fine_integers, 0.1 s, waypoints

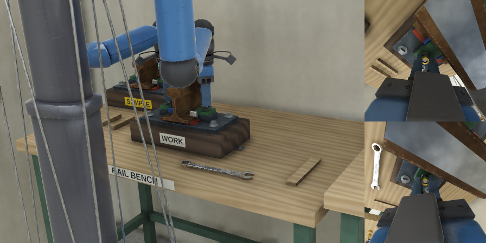R 388 -156 145, 0 0 -100, 88 48 0, 18. L 418 -11 146, 0 1 -100, -87 -49 0, 18. Base. Camera -1060 -743 631, 86 40 -33, 40 -91 -8
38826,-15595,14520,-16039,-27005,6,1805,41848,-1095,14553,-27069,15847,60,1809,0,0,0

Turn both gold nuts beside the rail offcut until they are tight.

38853,-15577,14515,-19774,-24405,9,1205,41845,-1139,14623,-24495,19583,47,1204,8,-2,1
